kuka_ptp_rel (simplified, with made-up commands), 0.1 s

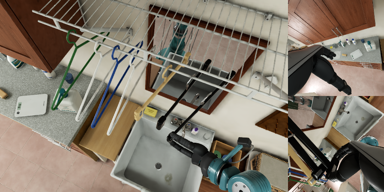R joints 74 127 -34 80 142 -101 124, 176 -561 1699, 82 56 -3, 8 -17 -98, 54, tips 15 11 124, 20 79 125, 4 80 125. L joints 153 9 -111 17 114 -114 8, 404 241 1840, -7 0 -100, -100 0 7, 96, tips 15 12 123, 21 -106 124, 4 -106 125. Torso joints 638. Camera 63 -412 2272, 43 -17 -89, -34 -94 2

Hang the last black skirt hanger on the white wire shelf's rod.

R: PTP_REL {A1 -1.53, A2 -0.69, A3 1.49, A4 -1.77, A5 -0.29, A6 -0.47, A7 -0.80}
R: GRIP(39.1)
L: PTP_REL {A1 -0.04, A2 -0.06, A3 -0.01, A4 -0.15, A5 -0.02, A6 -0.01, A7 -0.09}
